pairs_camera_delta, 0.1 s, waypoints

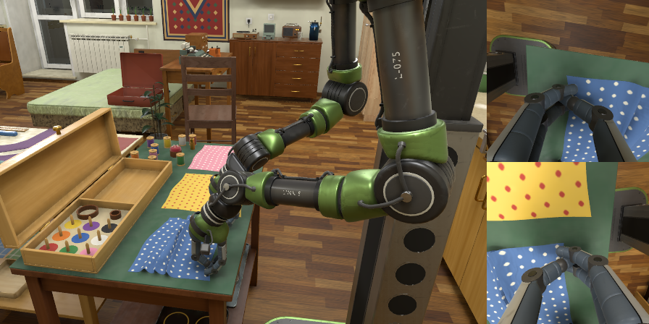R -50 175 1050, -1 91 42, 99 7 -12, 0, tips 0 6 140, 12 -8 142, -12 -5 142. L -79 254 874, -1 91 42, -99 -5 9, 0, tips 0 -8 139, 12 5 142, -12 8 142. Base. Camera 1371, 1 -91 -42

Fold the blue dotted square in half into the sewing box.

R: position x=+4 y=+0 z=+0 rotation rx=-0.1 ry=+0.4 rz=+0.1 thumb thumb_x=+0 thumb_y=+17 thumb_z=-13 index index_x=+0 index_y=-16 index_z=-10 middle middle_x=+0 middle_y=-15 middle_z=-9 | L: position x=+4 y=+0 z=+0 rotation rx=+0.0 ry=+0.8 rz=+0.3 thumb thumb_x=+0 thumb_y=+13 thumb_z=+6 index index_x=+0 index_y=-10 index_z=+5 middle middle_x=+0 middle_y=-12 middle_z=+5
